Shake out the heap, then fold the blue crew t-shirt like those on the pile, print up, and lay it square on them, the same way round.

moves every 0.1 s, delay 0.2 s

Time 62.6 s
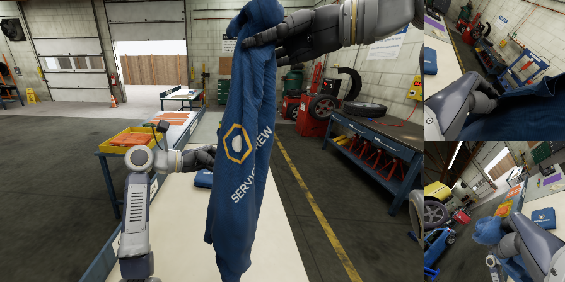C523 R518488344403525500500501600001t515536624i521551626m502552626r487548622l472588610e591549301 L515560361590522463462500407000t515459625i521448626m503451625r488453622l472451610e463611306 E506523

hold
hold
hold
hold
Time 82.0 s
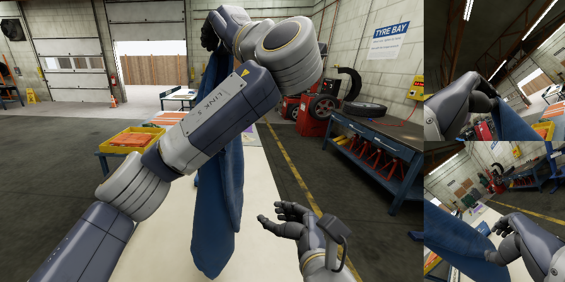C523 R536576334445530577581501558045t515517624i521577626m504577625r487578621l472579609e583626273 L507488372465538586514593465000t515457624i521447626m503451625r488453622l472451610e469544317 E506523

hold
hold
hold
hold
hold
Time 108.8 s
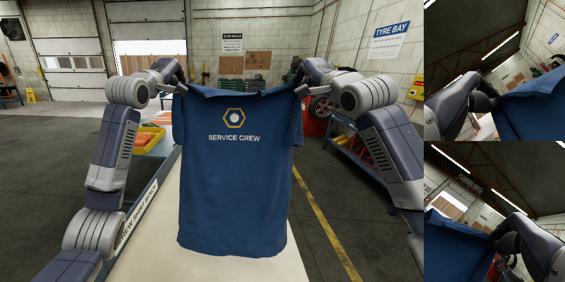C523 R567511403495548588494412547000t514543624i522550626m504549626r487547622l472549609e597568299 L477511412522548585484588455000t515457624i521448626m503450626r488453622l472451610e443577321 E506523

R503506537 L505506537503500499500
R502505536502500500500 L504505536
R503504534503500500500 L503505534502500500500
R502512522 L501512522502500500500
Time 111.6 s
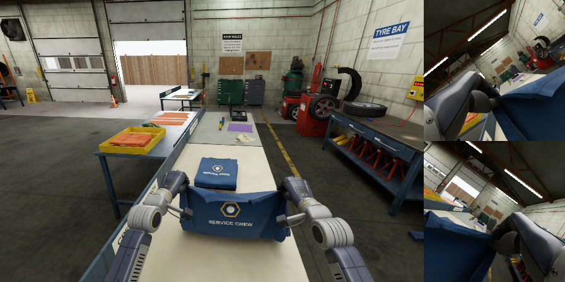C523 R566604391494565575495424565000t514543624i522551626m504549626r487547622l472549609e583628268 L477604400520566573483575437000t515457624i521448626m503450626r488453622l472451610e445632283 E506523

E499504
E494523
E487551
E481576
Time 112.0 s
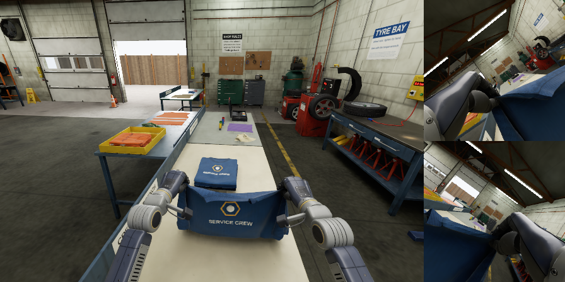C523 R566604391493565575495424565000t514543624i522551626m504549626r487547622l472549609e583628269 L476604400520566573483575437000t515457624i521448626m503450626r488453622l472451610e445632283 E506524

E480582
E484565
hold
hold
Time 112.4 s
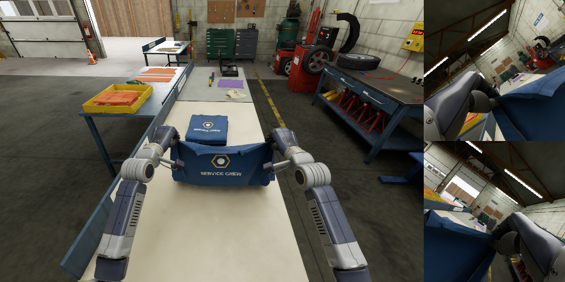C538 R556599397489565575491424565000t514543624i522551626m504549626r487547622l472549609e580624276 L466599400515566574487575436000t515457624i521448626m503450626r488453622l472451610e441627281 E502538

hold
hold
hold
hold
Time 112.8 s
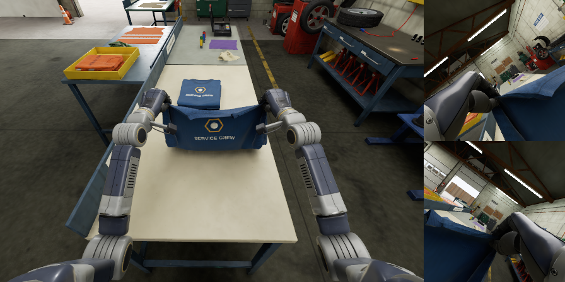C546 R550597401486565574489424565000t514543624i522551626m504549626r487547622l472549609e579622280 L460597401513566574489575435000t515457624i521448626m503450626r488453622l472451610e440625281 E500546

hold
hold
hold
hold
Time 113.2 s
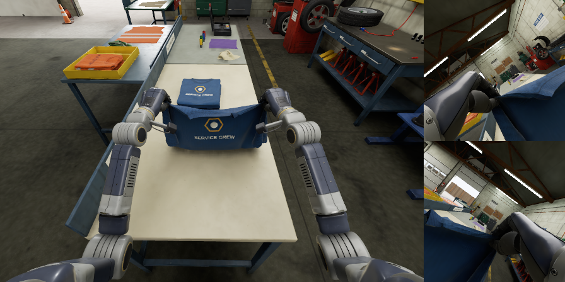C546 R550597401486565574489424565000t514543624i522551626m504549626r487547622l472549609e579622280 L460597401513566574489575435000t515457624i521448626m503450626r488453622l472451610e440625281 E500546

hold
hold
hold
hold
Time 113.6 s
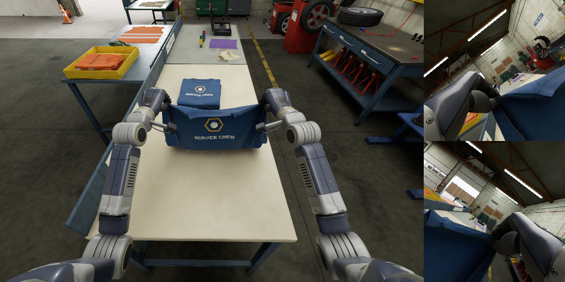C546 R550597401486565574489424565000t514543624i522551626m504549626r487547622l472549609e579622280 L460597401513566574489575435000t515457624i521448626m503450626r488453622l472451610e440625281 E500546

hold
hold
hold
hold
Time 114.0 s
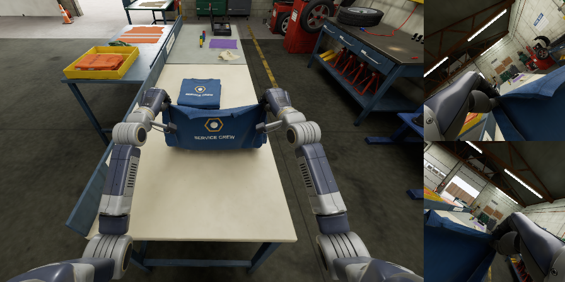C546 R550597401486565574489424565000t514543624i522551626m504549626r487547622l472549609e579622280 L460597401513566574489575435000t515457624i521448626m503450626r488453622l472451610e440625281 E500546

hold
hold
hold
R500505493498500500500 L499505493499500500500
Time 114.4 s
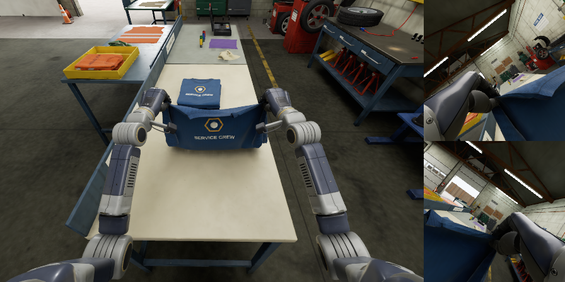C546 R550597401486565574489424565000t514543624i522551626m504549626r487547622l472549609e579622280 L460597401513566574489575435000t515457624i521448626m503450626r488453622l472451610e440625281 E500546

R500511486497500499500 L499511486497500500500
R500517480496500499500 L500517480495501501500
R499521476494500499500 L500521476495501501500
R499523474494500499500 L500524474494500501500
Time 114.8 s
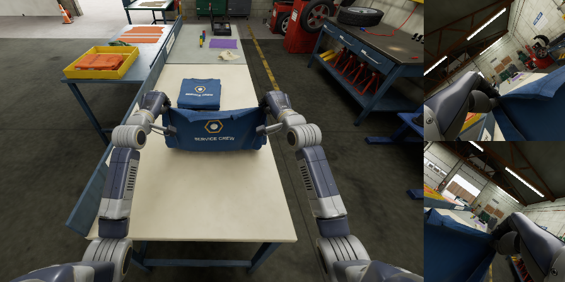C546 R551600398487567573488426566000t514543624i522551626m504549626r487547622l472549609e578623277 L460600398513567573489574434000t515457624i521448626m503450626r488453622l472451610e440626278 E500546

R500523474494500499500 L500524475494500501500
R500524475494500499500 L500523475494500501500
R499524475494500498500 L500523475494500501500
R500523475493500498500 L500524475494500501500
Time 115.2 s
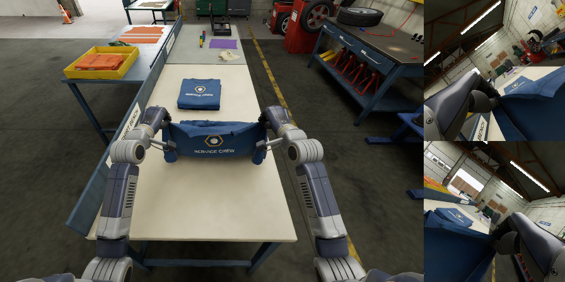C546 R550610387488573567488432572000t514543624i522551626m504549626r487547622l472549609e575628268 L460610387512573567487568428000t515457624i521447626m503450626r488453622l472451610e442631269 E500546

R500523474493500499500 L500524475494500501500
R500524474494500499500 L500523474494500501500
R500524475494500499500 L500523474493500501500
R500524475494500499500 L499524475493500501500
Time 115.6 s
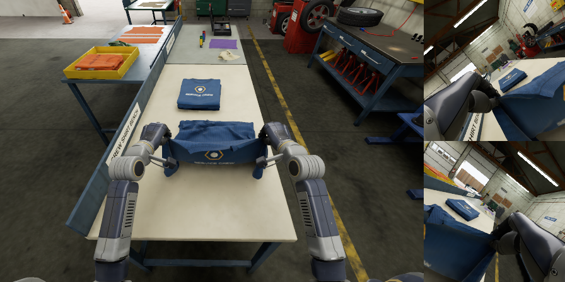C546 R550621376489580559487440579000t514543624i522551626m504549626r487547622l472549609e569632257 L460621376511579560486561422000t515457624i521447626m503450626r488453622l472451610e445633257 E500546

R500523476494500498500 L499523476494500501500
R500519480495500499500 L500519480495500501500
R500513485496500499500 L500514485496500501500
R500507491 L500508492
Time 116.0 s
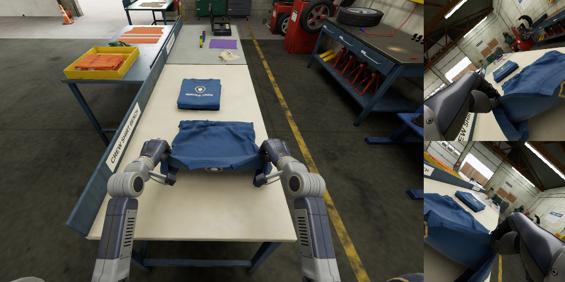C546 R550633364491585551485448584000t514544624i522551626m504550626r487547622l472549609e557634245 L460633364509585552485552416000t515456624i522447626m503450626r488453622l472451610e449634245 E500546

hold
R500500499
L500499499
hold
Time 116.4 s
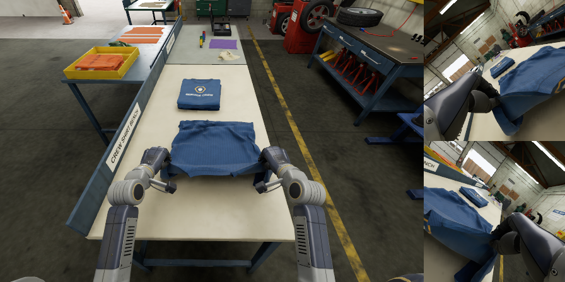C546 R550636361492587549485450585000t514544624i522551626m504550627r487547622l472549609e555634243 L460636362509587549485550415000t515456624i522447626m503450626r488453622l472451610e449634243 E500546

hold
R500500500 L499500500
hold
hold
hold
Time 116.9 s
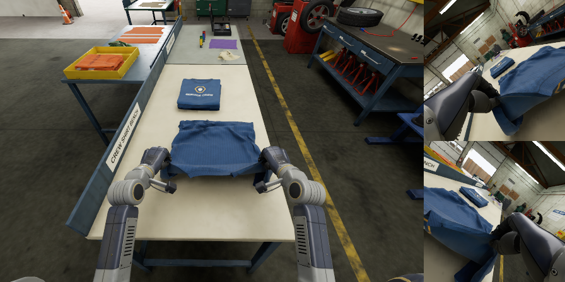C546 R550636362492587549485450585000t514544624i522551626m504550627r487547622l472549609e555634243 L460636362509587549485550415000t515456624i522447626m503450626r488453622l472451610e449634243 E500546

hold
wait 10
R500503494499500500500 L500503494499500500500
R500507487497500500500 L500507487498500500500
R500510481496500499500e491498485 L500511481496500501500
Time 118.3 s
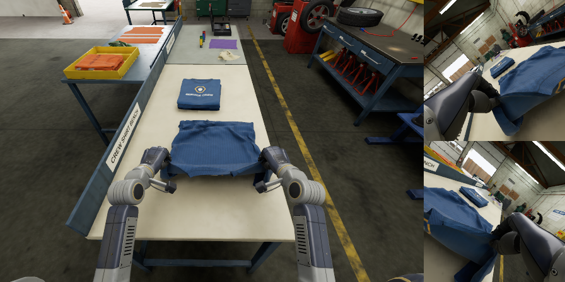C546 R550636361492587549485450585000t514544624i522551626m504550627r487547622l472549609e555634242 L460636362509587549485550415000t515456624i522447626m503450626r488453622l472451610e450634242 E500546

R500512477496500499500 L500512477495500501500
R499517472494499499500 L501513475495500501500
R501515473495500499500 L501513475495500501500
R501512475495500499500 L500513475495500501500
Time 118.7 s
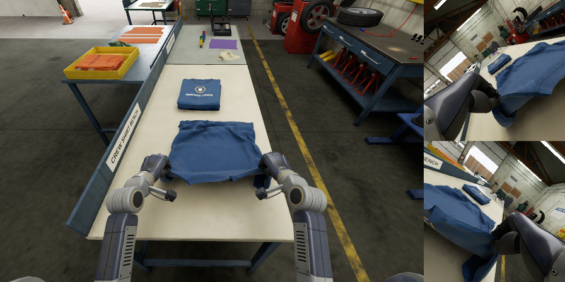C546 R550641355492589545485454588000t514544624i522551626m504550627r487547622l472549609e551633237 L460641354508589545485545412000t515456624i522447626m503450626r488453622l472451610e452633236 E500546

R500512475495500499500 L500512475495501501500
R500511474495500499500 L500511474495501501500
R500510474495500499500 L500511474495500501500
R500510474494500499500 L500510474495500501500
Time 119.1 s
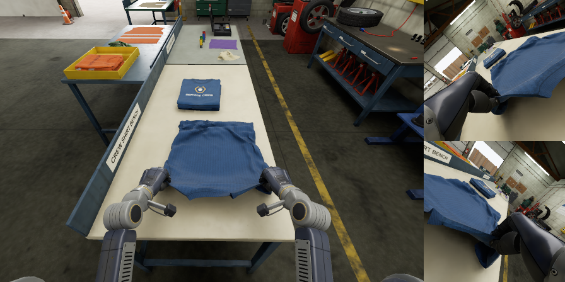C546 R550648342493593537484462591000t514544624i522551626m504550627r487547622l472549609e545630226 L460647342507593537483538409000t515456624i522447626m503450626r488453622l472451610e456630224 E500546

R500509474493499499500 L501509474494500501500
R500509474493500499500 L501509473493500501500m502513493
R500509474494500499500 L500509473493500501500
R500508473494500498500 L500508473494500501500
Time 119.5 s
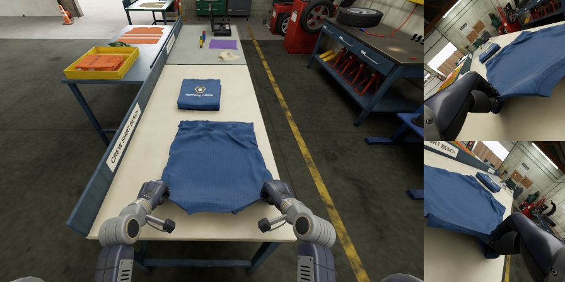C546 R550652332494595530483470594000t514544624i522551626m504550627r487547622l472549609e542628220 L460652332505595530483531406000t515456624i522447626m503450626r488453622l472451610e458627218 E500546

R500507473494500498500 L500507474494500501500e509489483
R500505478494500499500 L500505478494500501500
R500503484496500500500 L500503484496500501500
R500502491498500500500 L500502491
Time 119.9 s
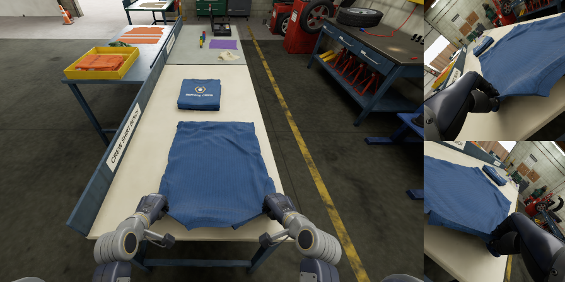C546 R550656320496598521483479596000t514544624i522551626m504550627r487547622l472549609e538623212 L460656320504598521483521404000t515456624i522447626m506449627r488453622l472451610e461623209 E500546

L500501497499500500500
hold
hold
hold
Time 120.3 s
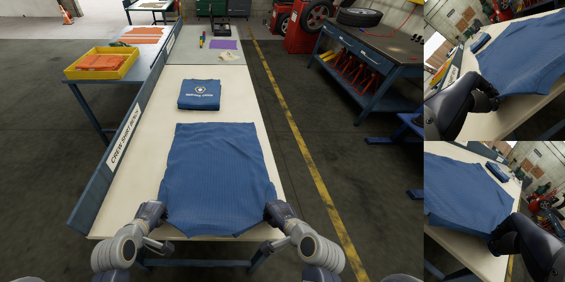C546 R550657316497598517483483597000t514544624i522551626m504550627r487547622l472549609e537621209 L460656316503598517483518403000t515456624i522447626m506449627r488453622l472451610e462621206 E500546

hold
hold
R500500500
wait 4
R500503499 L500503499
R500506499499500500500 L500506498
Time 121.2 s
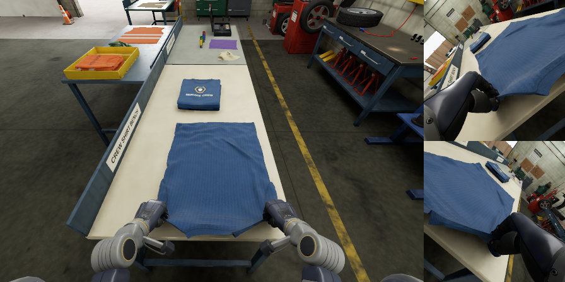C546 R550657316497598517483483597000t514544624i522551626m504550627r487547622l472549609e537622210 L460657316503598517483517403000t515456624i522447626m506449627r488453622l472451610e462621207 E500546

R500509498 L500509497499500500500
R500511497499500499500 L500512497
R500512496 L500513497499500501500
R500512497499500500500 L500512497
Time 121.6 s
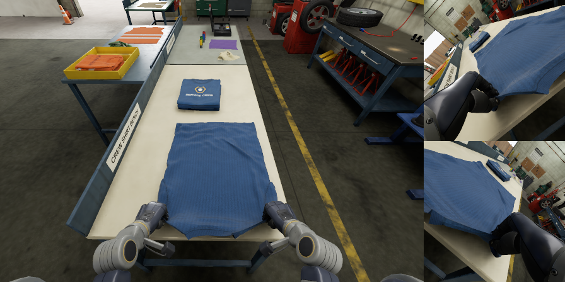C546 R550660315497599516483484597000t514544624i522551626m504550627r487547622l472549609e537622209 L460660315503599516483517403000t515456624i522447626m506449627r488453622l472451610e462620206 E500546

R500512497499500500500 L500512497499500500500
R500512497499500500500 L500512497498500500500
R500510497499500500500 L500510498
R501507499499500499500 L500507498
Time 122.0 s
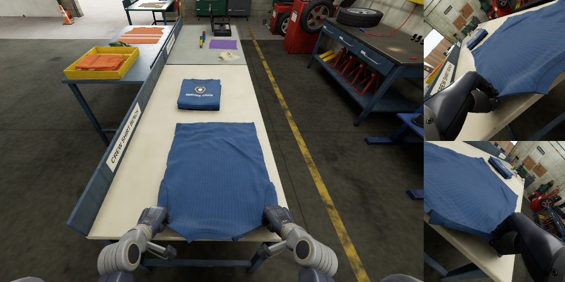C546 R550666314497599514483485597000t514544624i522551626m504550627r487547622l472549609e537621208 L460666314502599514483515403000t515456624i522447626m506449627r488453622l472451610e462620205 E500546

R500504499 L500504498
hold
R500500499 L499500500
hold
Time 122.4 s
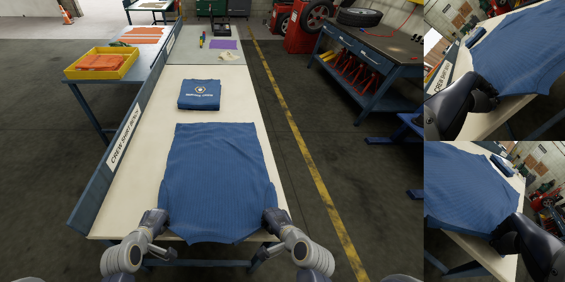C546 R550668314498599514482486598000t514544624i522551626m504550627r487547622l472549609e537621208 L460668314502599514483514403000t515456624i522447626m506449627r488453622l472451610e462620205 E500546

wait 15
Rt505529484i497481491m501490494r500502500l500503501 Lt504470484i497521491m499510494r499498500l500498500
Rt503509495i499498499m500503498r499511501l499508501 Lt501490494i499505497m498497498r500492500l498490501
Rt501487501i499512500m500512500r500515501l499518501 Lt500513500i499489499m499486499r499482500l499483501
Rt501480501i499517499m500515499r500518501l500520500 Lt500520500i499485499m500483499r499478501l500482500
Rt502477501i499517498m500515498r501510499l501513499 Lt500523501i499483498m500485499r500486500
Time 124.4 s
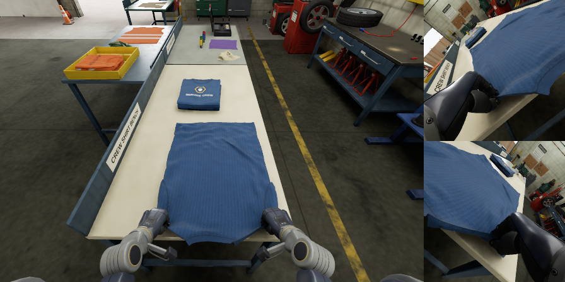C546 R550668314498599513483486598000t514544623i522554627m504553626r487553622l471554610e537621208 L460668314502599514483514403000t515456623i522446627m504446626r487448622l471445610e462620205 E500546

Rt500487500i500510499m500510499r500508499l501507499 Lt500513501i499491500m500493500r501493500l501494499
Rt500496500i500503500m500504500r500504499 Lt500503500i500497500l501496499
Rt500501501 Li500501500
Ri500499500 Lt500498500i500501500
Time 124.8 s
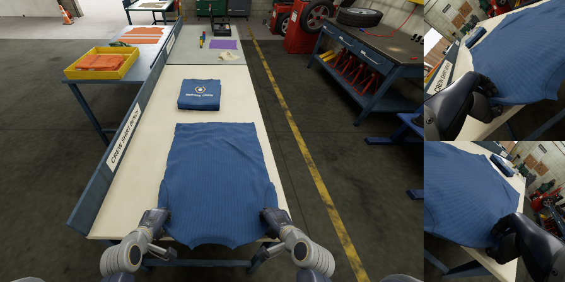C546 R550668314498599513483486598031t515523624i521570625m504569625r487567622l472570609e537621208 L460668314502599514483514403032t515477624i521430625m504430625r487431622l472431610e462620205 E500546

Ri500499500
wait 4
L500500500
hold
L501500500
hold
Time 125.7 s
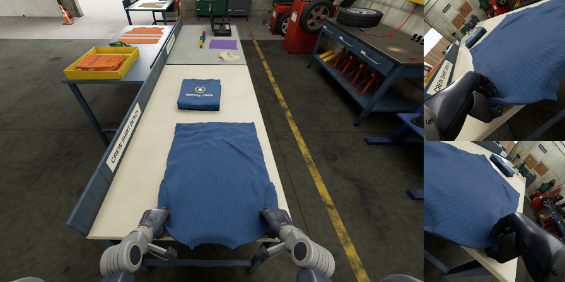C546 R550668314498599513483486598030t515524625i521569625m504569625r487570621l472572609e537621208 L460668314502599514483514403030t515476624i521430625m504430625r488430622l472428609e462620205 E500546

L500500500
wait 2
R501492496 L500492496
R502484493500500501500 L499484492
R503477492e504497493 L497478491
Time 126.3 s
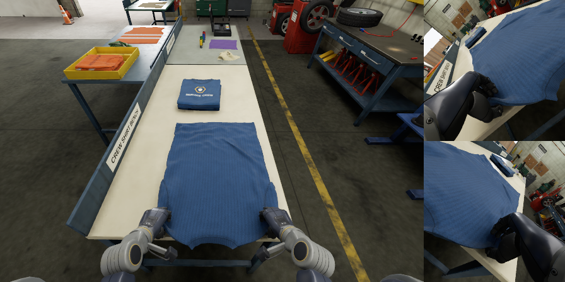C546 R550668314498599513483486598030t515524625i521569625m504569625r487570621l472572609e537621208 L460668314502599514483514403030t515476624i521430625m504430625r488430622l472428609e462620205 E500546

R504474492500499500500 L494474492499501500500
R506474496499495500500 L490473495498504500500
R509475501498492500500 L487474499499508500500
R514476506498491499500 L484476503498510500500
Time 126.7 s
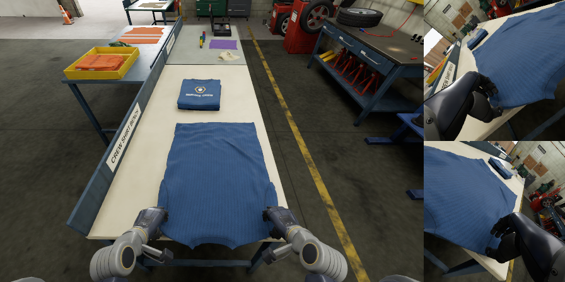C546 R552658310497599513481486597030t515524625i521569625m504569625r487570621l472572609e539620207 L458658310502599513481513403030t515476624i521430625m504430625r488430622l472428609e462619204 E500546

R520477509498491499500 L480478507498509501500
R526479511498490500500 L476479511498509501500
R529481512498491500500 L474480513498509501500
R526484511498493500500 L477485512498508500500
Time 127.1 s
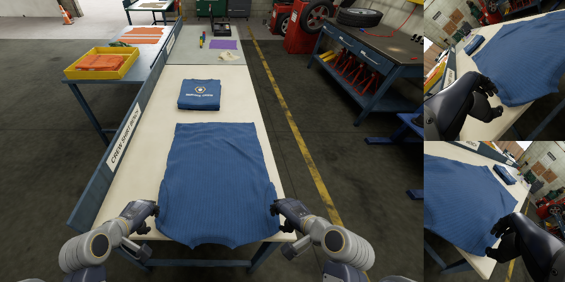C546 R558648312497599511470489595030t515524625i521569625m504569625r487570621l472572609e543627217 L452649311503599511470511405030t515476624i521430625m504430625r488430622l472428609e459625212 E500546

R521489508499494499500 L481490510498506500500
R512494503 L489494505
hold
R500500498
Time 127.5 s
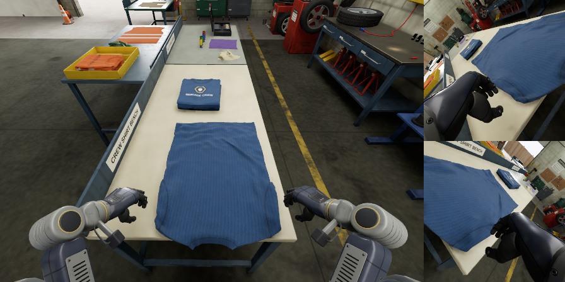C546 R569641317496600508459491591030t515524625i521569625m504569625r487570621l472572609e549633237 L442642316504600508459509409030t515476624i521430625m504430625r488430622l472428609e455632232 E500546

hold
L500500500
hold
B500497500
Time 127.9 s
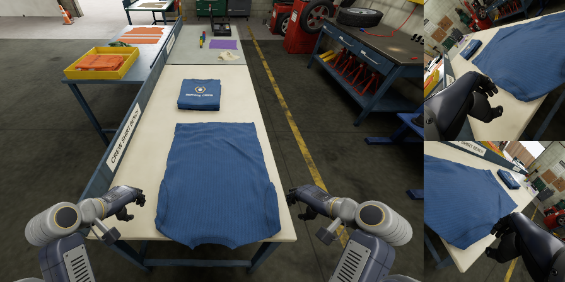C546 R570641317496600508458491590030t515524625i521569625m504569625r487570621l472572609e549634239 L441641317504600508458509409030t515476624i521430625m504430625r488430622l472428609e455633234 E500546

B498490500
B496479500
R503500498500500501500 B493468500
B492458500
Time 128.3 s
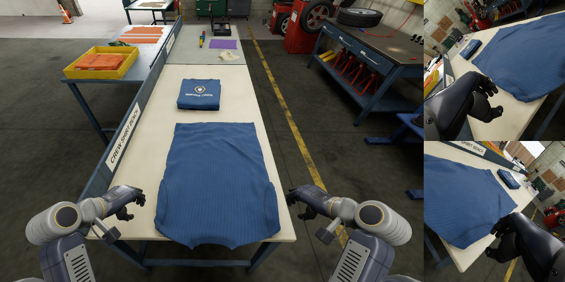C546 R570641317497600508458491590030t515524625i521569625m504569625r487570621l472572609e551633238 L442642317504600507458509409030t515476624i521430625m504430625r488430622l472428609e456633233 E500546

B490449500
B489443500
B488439501
B488437501
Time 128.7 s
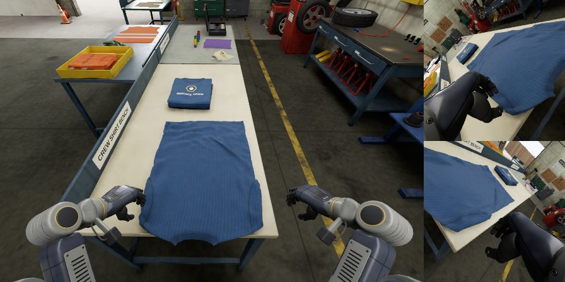C546 R571641317496600508458491590030t515524625i521569625m504569625r487570621l472572609e550634239 L442641317504600508458509409030t515476624i521430625m504430625r488430622l472428609e456633233 E500546

B488437500
B488438500
B489441500
B490447500
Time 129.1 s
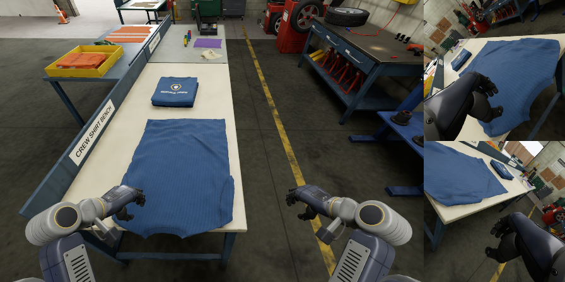C546 R570641317496600508458491590030t515524625i521569625m504569625r487570621l472572609e553634238 L441641317504600508458508409030t515476624i521430625m504430625r488430622l472428609e458633233 E500546

B491455500
B493463501
B495472501
B497483500
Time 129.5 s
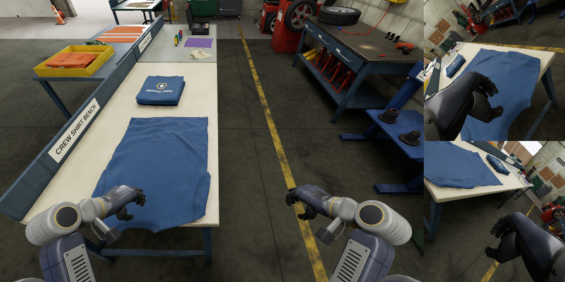C546 R569641317495600508458491590030t515524625i521569625m504569625r487570621l472572609e550634238 L440641317503600508458508409030t515476624i521430625m504430625r488430622l472428609e455633233 E500546

hold
B500497504
B500494510
B500489517
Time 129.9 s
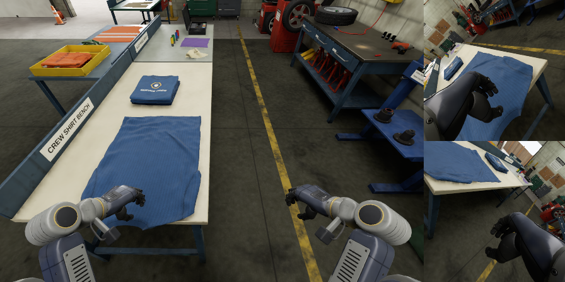C546 R569641317495600508458491590030t515524625i521569625m504569625r487570621l472572609e548634239 L440641317503600508458508409030t515476624i521430625m504430625r488430622l472428609e453633234 E500546

B500485524
B500480531
B501475537
B501472542
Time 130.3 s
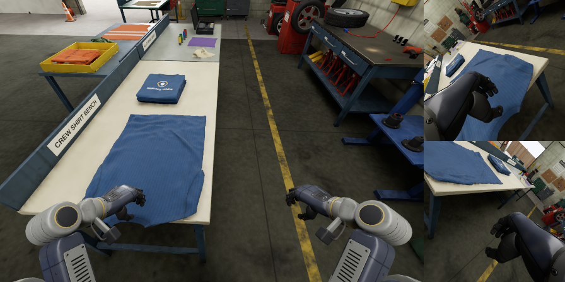C546 R570641317496600508458491590030t515524625i521569625m504569625r487570621l472572609e551634239 L441641317504600508458508409030t515476624i521430625m504430625r488430622l472428609e456633233 E500546

B501469548
B502466554
B502462559
B502459563
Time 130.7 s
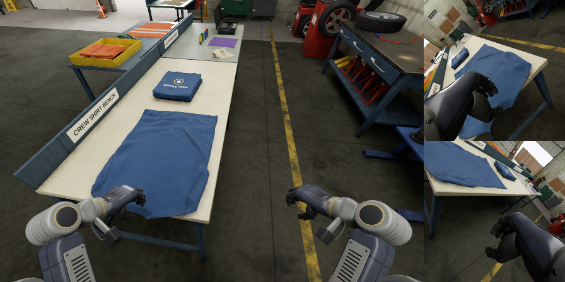C546 R570641317496600508458491590030t515524625i521569625m504569625r487570621l472572609e550634239 L441641317504600508458508409030t515476624i521430625m504430625r488430622l472428609e455633234 E500546

B503456568
B503454572
B503452575
B504451577
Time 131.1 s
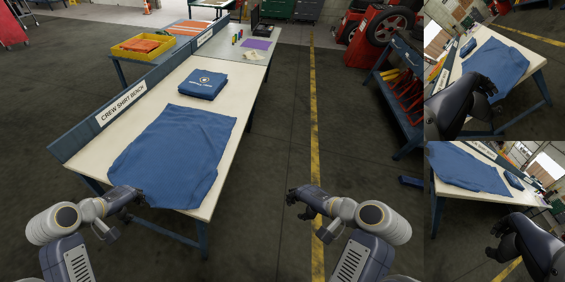C546 R570641317496600508458491590030t515524625i521569625m504569625r487570621l472572609e550634239 L441641317504600508458509409030t515476624i521430625m504430625r488430622l472428609e455633234 E500546

B504449579
B504448581
B504447583
B504447583
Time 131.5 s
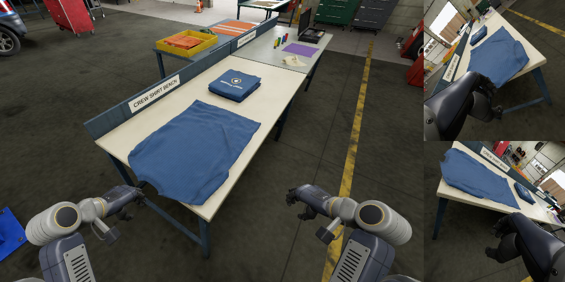C546 R570641317496600508458491590030t515524625i521569625m504569625r487570621l472572609e550634239 L441641317504600508458509409030t515476624i521430625m504430625r488430622l472428609e455633234 E500546

B504446583
B504447582
B504448582
B504449580
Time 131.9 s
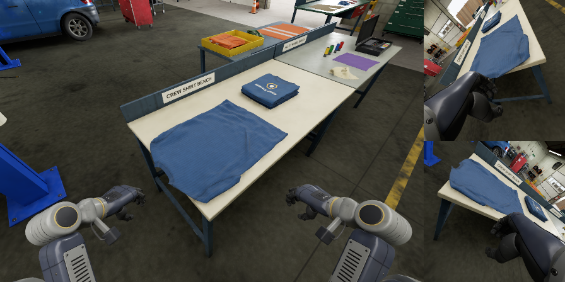C546 R570641317496600508458491590030t515524625i521569625m504569625r487570621l472572609e552634241 L441641317504600508458509409030t515476624i521430625m504430625r488430622l472428609e458633233 E500546

B504450578
B503452575
B503454571
B503456567
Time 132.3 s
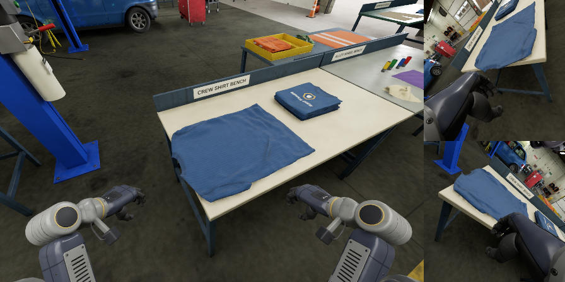C546 R570641317496600508458491590030t515524625i521569625m504569625r487570621l472572609e549634239 L441641317504600508458509409030t515476624i521430625m504430625r488430622l472428609e455633234 E500546

B503459564
B502462560
B501466554
B501469548
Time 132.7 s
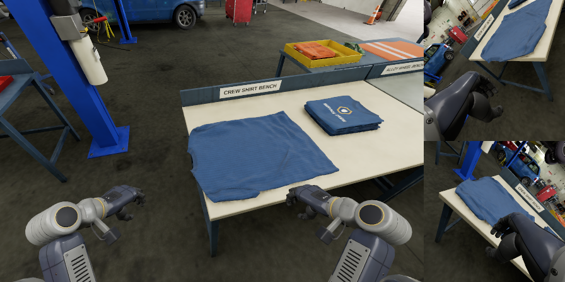C546 R570641317496600508458491590030t515524625i521569625m504569625r487570621l472572609e549634239 L441641317504600508458509409030t515476624i521430625m504430625r488430622l472428609e454633234 E500546

B501472543
B501476537
B501481531
B501485524
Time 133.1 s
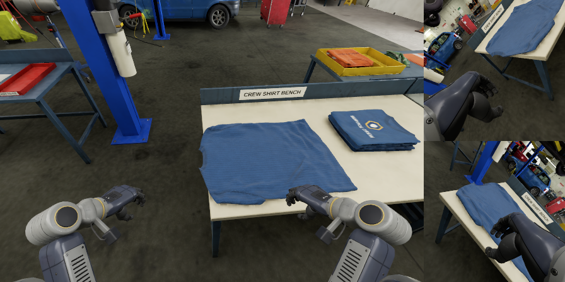C546 R570641317496600508458491590030t515524625i521569625m504569625r487570621l472572609e549634239 L441641317504600508458509409030t515476624i521430625m504430625r488430622l472428609e455633234 E500546

B500489517
B500493511
B500496505
B500494501
